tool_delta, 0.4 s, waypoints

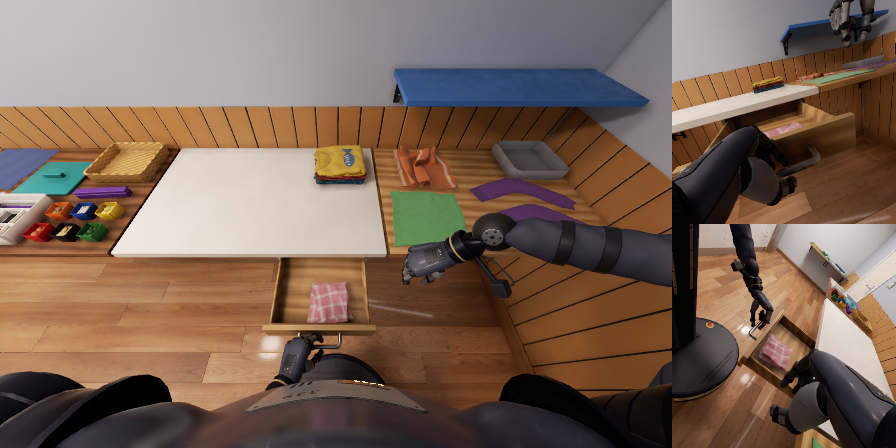R 206 550 225, 5 100 0, -100 5 -2, 14, tips 15 26 124, 15 68 126, 6 43 74, -10 40 66, -22 39 59. L -46 729 102, 48 81 33, 0 37 -93, 6, tips 15 -32 125, 15 -62 126, 7 -44 74, -10 -41 66, -21 -39 59. Base. Head 0 53. Camera 1461, 0 80 60, 100 0 0

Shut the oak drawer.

R500500500500500500499t500500500i500500500m500500500r500500501l501500500 L500500500500500500494t500491498i501509498m500500500r500500500l500500500
